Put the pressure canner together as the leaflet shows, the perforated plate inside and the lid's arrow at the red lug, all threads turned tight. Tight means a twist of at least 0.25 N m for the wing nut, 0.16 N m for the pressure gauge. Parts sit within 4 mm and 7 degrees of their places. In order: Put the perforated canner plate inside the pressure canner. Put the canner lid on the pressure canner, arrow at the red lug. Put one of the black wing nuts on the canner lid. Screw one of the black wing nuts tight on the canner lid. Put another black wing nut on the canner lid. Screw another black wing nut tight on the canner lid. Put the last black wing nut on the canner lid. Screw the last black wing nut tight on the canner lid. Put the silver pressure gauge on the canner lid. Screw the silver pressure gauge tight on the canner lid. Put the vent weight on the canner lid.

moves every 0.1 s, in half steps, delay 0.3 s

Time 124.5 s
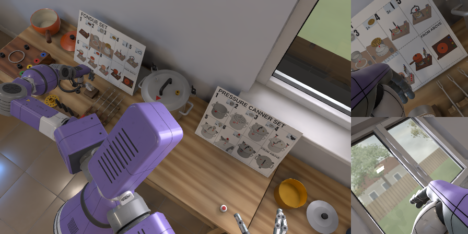C563 R569707275496507600596473506096t515488623i521606624m504606625r487607622e527783222 L402808451500600499446499416038t515480624i523427625m506427625r490460566e368719373

L498532501t500496500i500502500m500502500r500500499
L498528501t500501500i501500500m501500500r501500500
L500522500i500499500r500500501
L499512498i500499500m500499500r500500501
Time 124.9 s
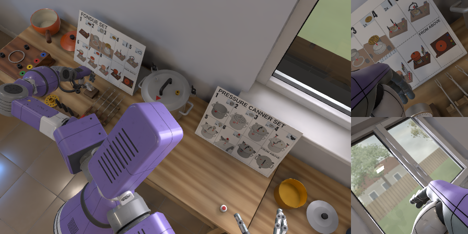C563 R569707275496507600596473506096t515488623i521606624m504606625r487607622e527784222 L403812451501600500445500416035t515477624i523428625m506428625r490460566e368722375

hold
hold
L500500500
Lt500498500i500502500m500502500
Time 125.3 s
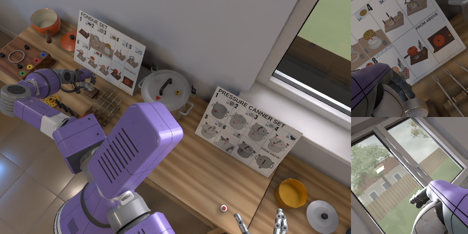C563 R569707275496507600596473506096t515488623i521606624m504606625r487607622e528783222 L402816451500600500446500416036t515478624i524428625m506428625r490460567e368724375

Lt500492500i500508500m500508500
Lt500489500i500511500m500511500
Lt500492500i500508500m500508500
Lt500496499i500502499m500502499r500500499
Lt501489497i499505499m500505498r500500497
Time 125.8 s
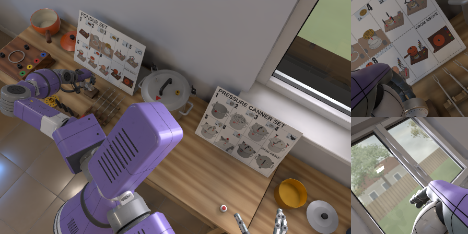C563 R569707275496507600596473506096t515488623i521606624m504606625r487607622e527783222 L402816451500600500446500416022t515472624i524435625m506435625r490460567e368724375

Lt502482493i499508497m500508496
Lt502482494i499509497m500509497r500500497
L500498500t501483494i499510497m499509497r500500497
L500488500r500500497
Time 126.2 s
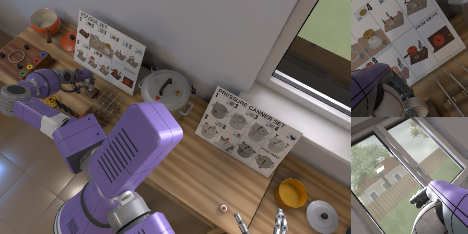C563 R569707275496507600596473506096t515488623i521606624m504606625r487607622e527783222 L402816451500600500446500416013t516467623i524438625m506438624r490460564e368724375

L500476500m499509496r500500497
L500458500i498509497r500500497
L500448500
L500450500r500499498
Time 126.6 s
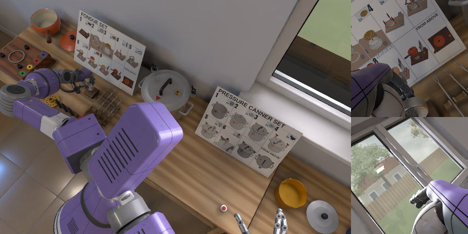C563 R569707276496507600596473506096t515488623i521606624m504606625r487607622e528783222 L402814451500600500445500416013t515466623i524439625m506439625r490460560e368723375

L502462499
L500480500
L500494500r500499499
hold
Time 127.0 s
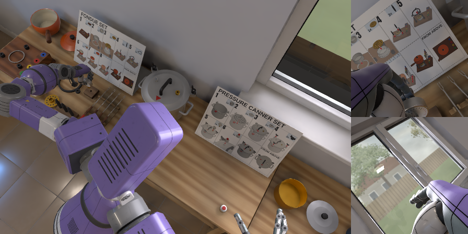C563 R569707275496507600596473506096t515488623i521606624m504606625r487607622e527783222 L402804451500600500446500416013t515467623i523439625m506439625r490459558e367717372

hold
L501484507r500499499
L504464515
L510436528
L518416534503500500500
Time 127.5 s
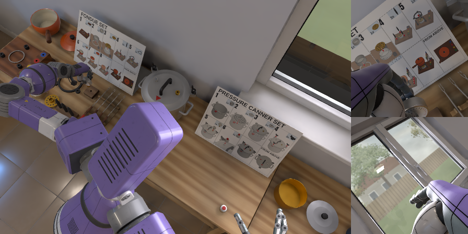C563 R569707275496507600596473506096t515488623i521606624m504606625r487607622e527784222 L402803451500600500445500416013t515467623i523439625m506439625r490458557e367717372

L533398540507502499500
L548396536513502500500
L564396530522500498500
L573408522532500494500
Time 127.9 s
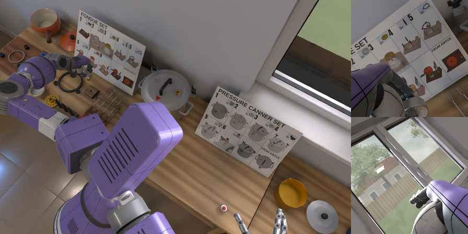C563 R569707276496507600596473506096t515488623i521606624m504606625r487607622e527783222 L405789457500600501445501416013t515467623i523439625m506439625r490457556e368712373

L567430512535500492500
L561448504535502492500e505468491
L557462497532502489500e486520483
L559466496533502486500e469574482
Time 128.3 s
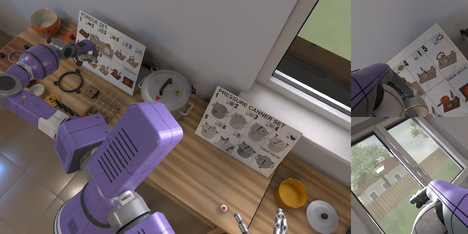C563 R569707276496507600596473506096t515488623i521606624m504606625r487607622e527783222 L418769463503598519445517418013t515467623i523439625m506439625r490457556e371702372

L565468493534502485500e470610486
L575466493537502482500e481624495
L595466489535504479500e499626511
L608464486526504478500
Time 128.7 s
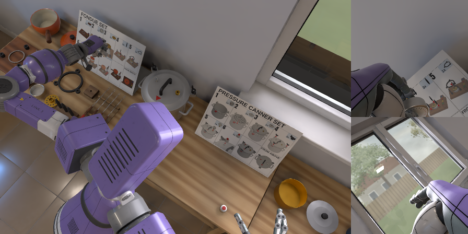C563 R569706275496507600596473506096t515488623i521606624m504606625r487607622e527783222 L431761464510591541447540425013t515467623i523439625m506439624r490457556e366713369

L621470480512506480500
L623472476500508482500
L626482471492508484500
L624490467487508487500
